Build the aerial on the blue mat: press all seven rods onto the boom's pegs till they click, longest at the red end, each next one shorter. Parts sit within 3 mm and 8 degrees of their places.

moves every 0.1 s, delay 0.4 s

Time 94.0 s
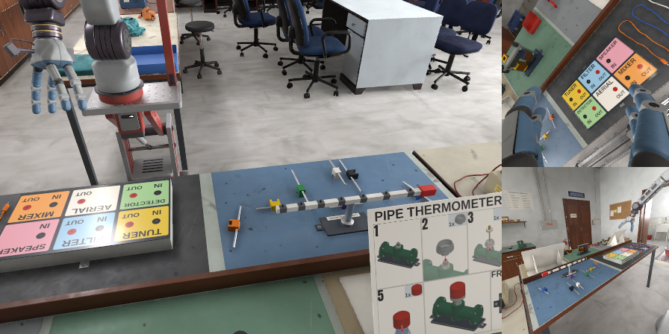C536 R388591438506589455420531552126t518426647i518574647m482574647r482426647e381483546

hold
B500503500
B500510500
B500520500
B500530500
B500540500
B500549500
B500556500
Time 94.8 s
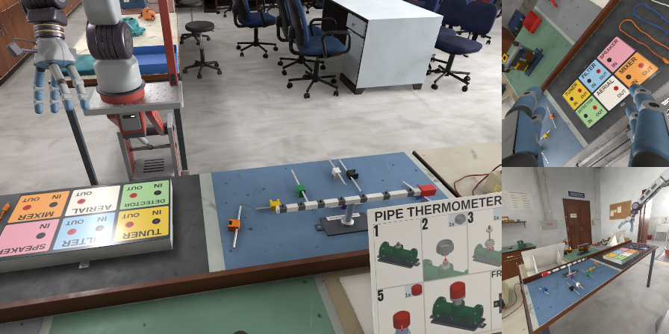C536 R390591439506589455420532552126t518426647i518574647m482574647r482426647e382483546

B500562500
B500566500
B500569500
B500570500
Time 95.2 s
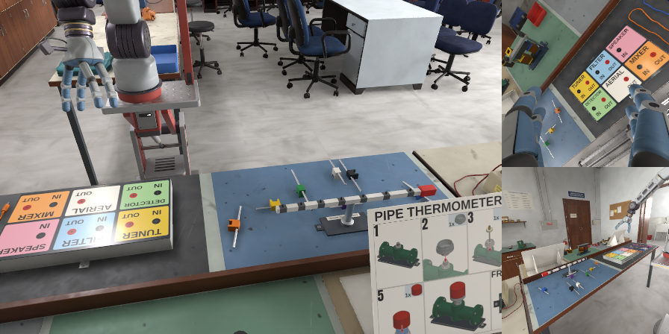C536 R408591442506589455420532552126t518426647i518574647m482574647r482426647e397483549

B500571500
B500569499
B501566499
B500561500
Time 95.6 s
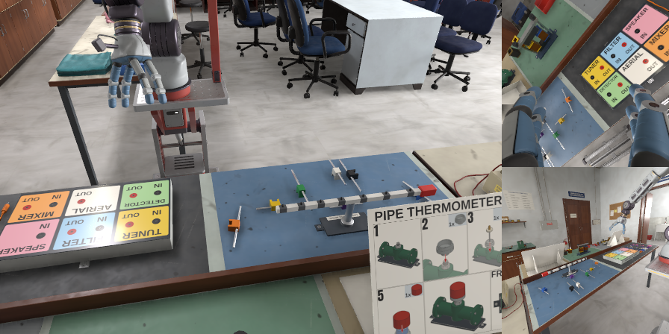C536 R435591446506589455420532552126t518426647i518574647m482574647r482426647e424483554

B499556500
B500549500
B501540500
B500531500
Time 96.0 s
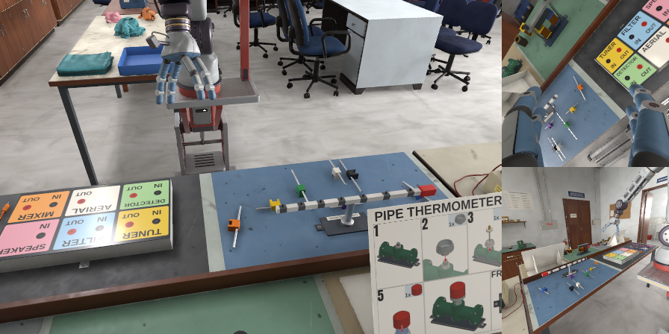C536 R463591451506589455420531552126t518426647i518574647m482574647r482426647e453483558

B500521500
B500511500
hold
hold
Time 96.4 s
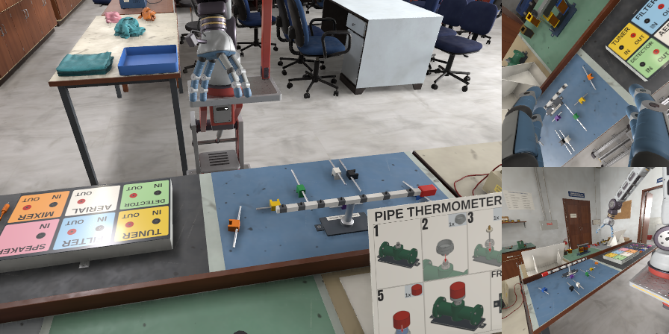C536 R482591454506589455420531552126t518426647i518574647m482574647r482426647e474483562

hold
hold
hold
R504503500500499500500t500502500i500498500m500498500r500502500
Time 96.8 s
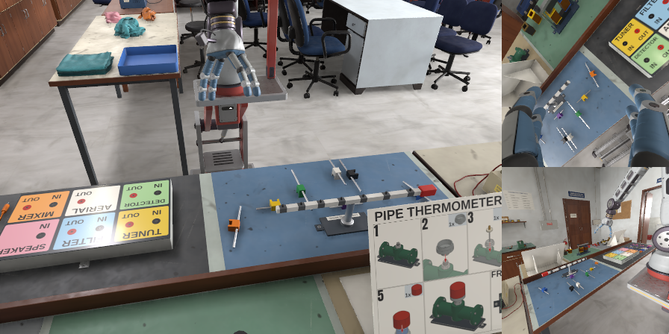C536 R486591455506589455420531552126t518426647i518574647m482574647r482426647e480483563

R509508501500498500500t500505500i500495500m500495500r500505500
R517516501500496500500t500509500i500492500m500492500r500508500
R524522502499494499500t500510500i500490500m500490500r500510500
R531527503498492499500t500510500i500489500m500489500r500511500
R534529503498491500500t500507500i500489500m500489500r500511500
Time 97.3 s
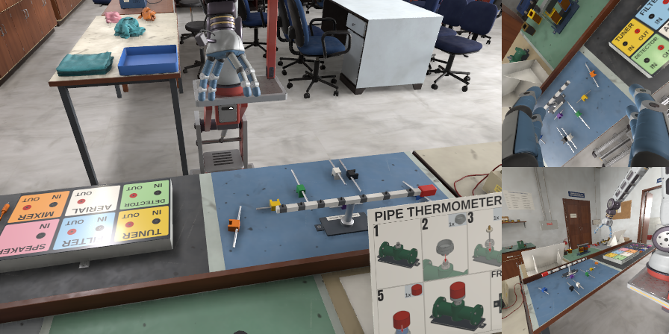C536 R487591455507589455420532551126t518427647i518573647m482573647r482427647e479483563

R537531503498490501500t500506500i500489500m500489500r500511500
R537531503497491501500t500505500i500489500m500489500r500511500
R537531504497491501500t500506500i500489500m500489500r500511500
R537531503497491502500t500507500i500489500m500489500r500511500
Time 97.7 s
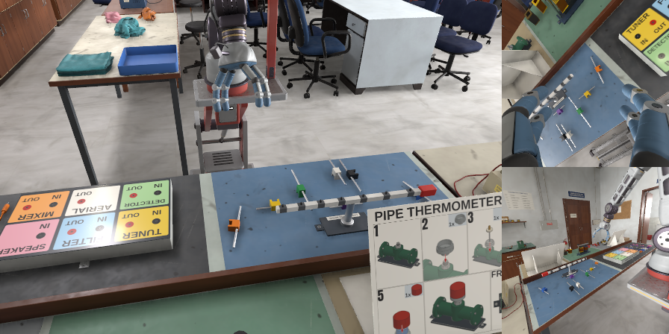C536 R496600456511589455417533544107t518438647i518562647m482562647r482438647e481484557

R538531503496490503500t500508500i500489500m500489500r500511500
R539530504496491503500t500508500i500489500m500489500r500511500
R539530504496491504500t500509500i500488500m500488500r500512500
R538530503495491505500t500509500i500494500m500494500r500506500
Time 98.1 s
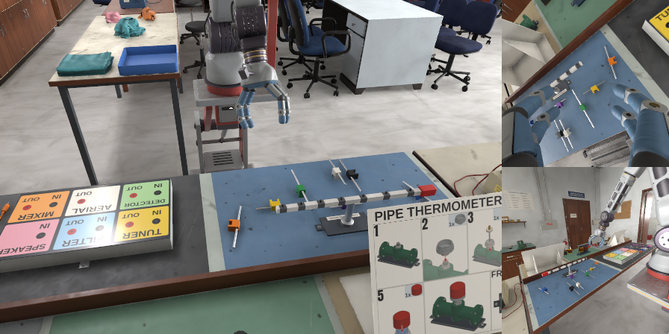C536 R512613457515587453411532532087t518446647i518549647m482549647r482451647e487487547

R538530502495491505500t500509500i500495500m500495500r500505500
R537530503494491505500t500509500i500496500m500496500r500504500
R537531503493491506500t500505500
R537531503493491507500t500506500
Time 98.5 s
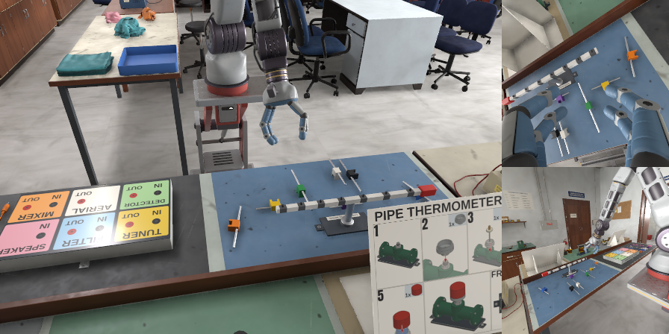C536 R528627458517585451406529518064t518456647i518536647m482536647r482464647e497493535

R537531502493492507500t500503499i500496499m500496499r500504499
R536532502492492507500t500509498i500488497m500488497r500512497
R536532501491492507500t500502500i500500499m500500499r500500499
R534532500490493507500i500503500m500503500r500497500
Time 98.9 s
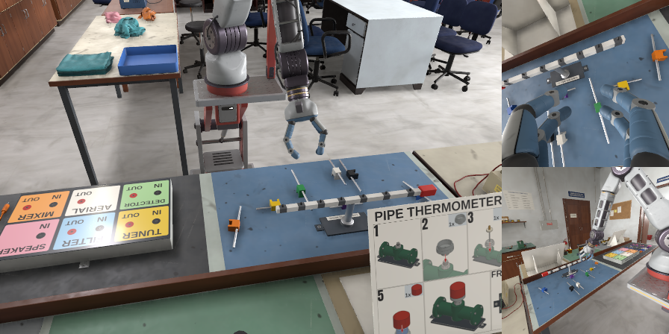C536 R543640459516583446402521503048t518466647i518530647m482530647r482470647e512502526

R531530499491494506500i500506501m500506501r500494501
R527528498492495505500
R518520497494497503500
R509512496
